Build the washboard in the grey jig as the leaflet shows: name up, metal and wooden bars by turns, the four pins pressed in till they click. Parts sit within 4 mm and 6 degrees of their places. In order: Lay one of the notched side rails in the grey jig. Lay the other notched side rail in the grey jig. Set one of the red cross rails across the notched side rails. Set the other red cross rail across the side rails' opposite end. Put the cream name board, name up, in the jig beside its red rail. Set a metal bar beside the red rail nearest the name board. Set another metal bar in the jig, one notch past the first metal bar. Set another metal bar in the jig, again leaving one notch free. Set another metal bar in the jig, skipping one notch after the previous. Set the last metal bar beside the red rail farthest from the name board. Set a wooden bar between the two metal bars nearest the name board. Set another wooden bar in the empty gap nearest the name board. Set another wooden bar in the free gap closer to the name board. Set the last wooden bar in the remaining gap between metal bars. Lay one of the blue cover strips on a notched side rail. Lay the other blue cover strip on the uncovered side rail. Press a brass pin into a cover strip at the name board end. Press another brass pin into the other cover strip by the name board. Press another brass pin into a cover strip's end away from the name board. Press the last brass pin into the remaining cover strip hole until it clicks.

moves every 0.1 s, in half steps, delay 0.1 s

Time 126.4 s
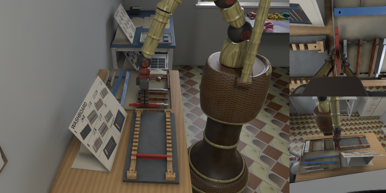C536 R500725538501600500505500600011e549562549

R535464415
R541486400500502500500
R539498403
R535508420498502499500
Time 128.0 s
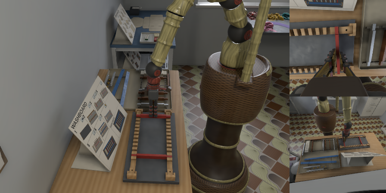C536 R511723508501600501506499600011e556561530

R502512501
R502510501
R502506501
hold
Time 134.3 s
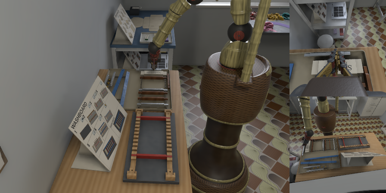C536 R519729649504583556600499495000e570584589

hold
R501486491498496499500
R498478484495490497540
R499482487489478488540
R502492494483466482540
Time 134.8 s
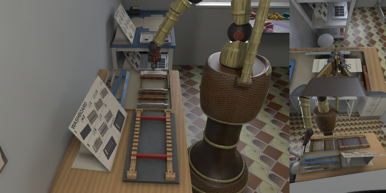C536 R518727648503583555600498498000e571581589

R500498500481460478540
R502500501481458478540
R503498499480458479540
R504496498481458482537
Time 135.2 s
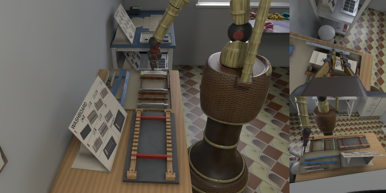C536 R518727647502589545595484527019e568575593

R502496497482458483500
R504498498481456485500
R501498498481456485500
R501498498480456487500
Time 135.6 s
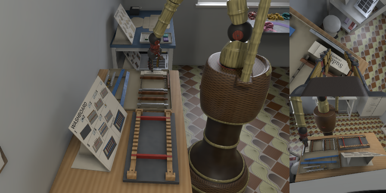C536 R518727646501595533579479558054e565570599

R501498498481454489500
R503498499482454491500
R502498497481454492500
R502498497481454492500
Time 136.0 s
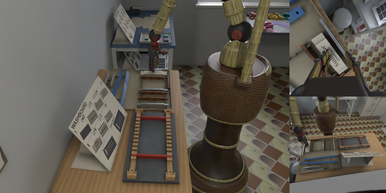C536 R518727646501598520554483583055e562566607

R502498497482454495500
R501498496482454498500
R499496490484458499500
R498496482487464498500
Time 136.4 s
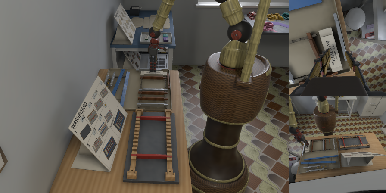C536 R518727645501600506522494597055e561565613

R497502476493478500500
R496508473
R498506482
hold
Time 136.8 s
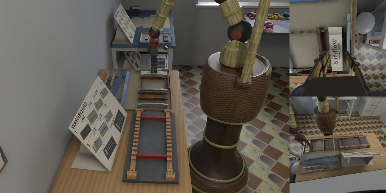C536 R517728641500600500506500600055e560566613

hold
hold
R503504499
R503512499498500499500
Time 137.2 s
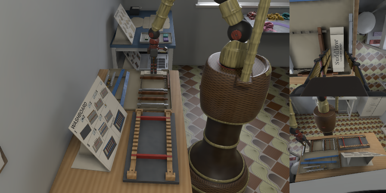C536 R517728641500600500506500600055e559566613

R503518499
R500516500
R501512498
R501504498
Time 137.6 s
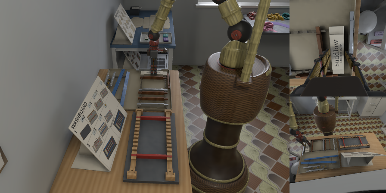C536 R517732641501600499506501600055e558569614

hold
R503498499
R501498498502500501481
hold
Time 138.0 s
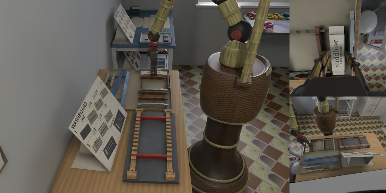C536 R517733641501600500506500600055e558570614

R501496498500500500500
hold
hold
hold
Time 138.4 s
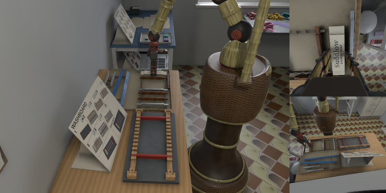C536 R517733641501600500506500600050e557570614

hold
hold
R503474499
R502450497
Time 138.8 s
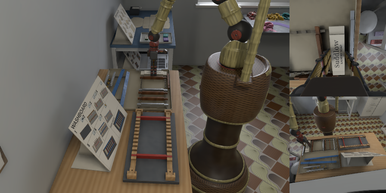C536 R517733641501600500506500600049e557570614

R500426483
R499418458
R496428420
R494452387
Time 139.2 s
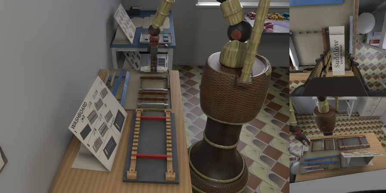C536 R517720637500600500506500600049e562560608

R494476369
R490490364
R493498363
R494498361
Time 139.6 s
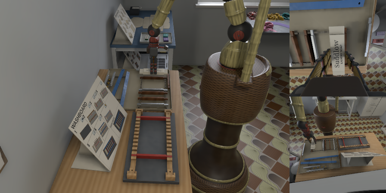C536 R515714611501600501506499600049e563552592

R496496362
R493496363
R496498362
R495498364
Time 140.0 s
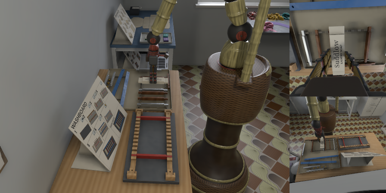C536 R514714582501600502506498600049e561550575

R493498363
R493498363
R495498364
R495496364
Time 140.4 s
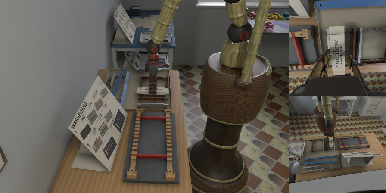C536 R512714553501600502506498600049e560551557

R493496363
R493496363
R493498363
R493496363
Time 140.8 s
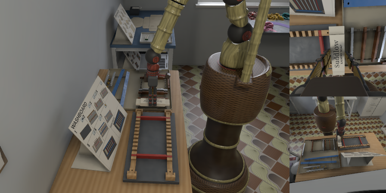C536 R511714523501600502506498600049e561553540

R495496364
R495496364
R493496363
R493496363
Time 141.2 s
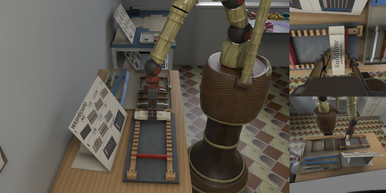C536 R510714494501600502506498600049e562558525

R493496363
R493496363
R493496363
R494498366
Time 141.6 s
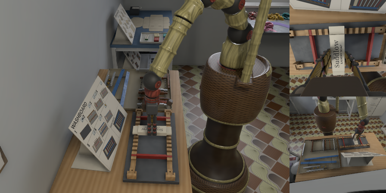C536 R508714465501600502506498600049e563566510

R495502371
R495508381
R497520404
R498530431
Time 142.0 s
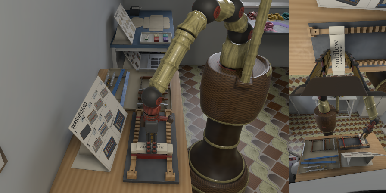C536 R507715437501600502506498600049e563578496

R498532463
R500526486
R501514498
hold
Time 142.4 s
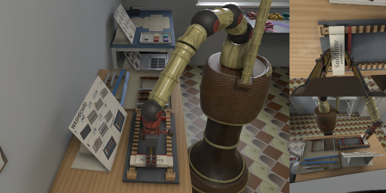C536 R506722427501600501506499600049e562588490

hold
hold
R502502501
R501506503
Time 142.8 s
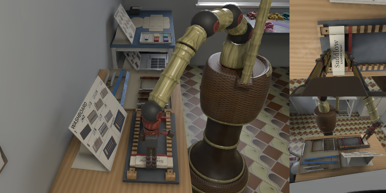C536 R506723427501600501506499600049e562588490

R502510504
R502510504
R503510502
R503510502
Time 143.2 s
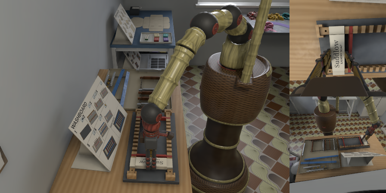C536 R506726428501600501506499600049e562590489

R502514501
R502512501
hold
hold
